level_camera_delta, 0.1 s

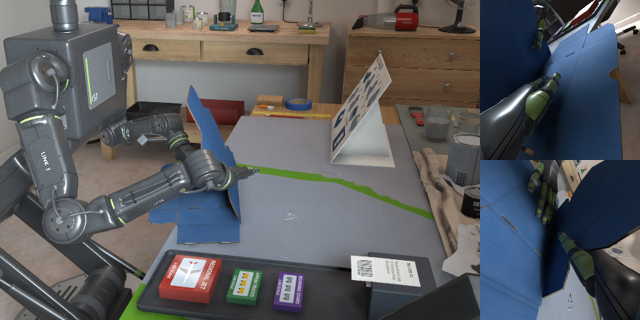R 4 571 1090, 44 88 16, 6 -21 98, 28, tips 59 103 74, 27 143 97, 4 148 108, -17 142 101, -39 123 86. L -130 639 1297, 15 97 -20, -58 26 77, 30, tips 55 -104 74, 27 -144 97, 5 -154 101, -18 -145 98, -40 -122 85. Base. Camera 1324, 0 38 92, 100 0 0

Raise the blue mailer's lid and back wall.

R519476501507497498501t498501500i500500500m500505494r500503496l499502498 L501502501501500501498t499500500i501500500m499503504r500501500l500500500 B500500500
